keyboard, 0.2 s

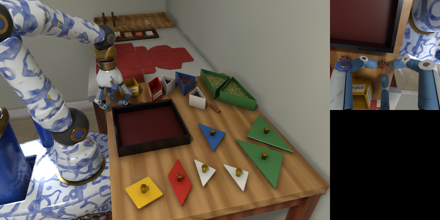R -199 505 785, 0 100 1, -99 -1 16, 38, tips 0 -27 132, 23 13 132, -23 13 133. Base. Camera 1384, -1 56 83, 100 2 0

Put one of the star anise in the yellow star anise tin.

> d1 f11 w1 e2 x1
